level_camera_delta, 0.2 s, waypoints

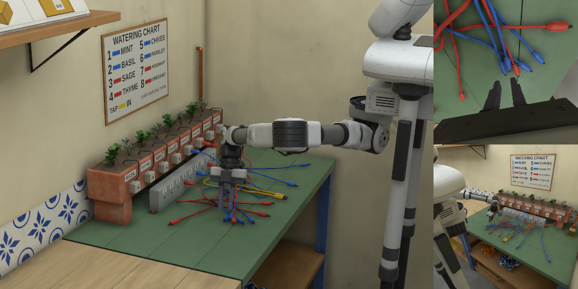R 35 871 1933, -8 94 -34, 97 -1 -25, 21. Base. Camera 928, 0 33 95, 100 -1 0

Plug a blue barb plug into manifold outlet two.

R497507492500499500496
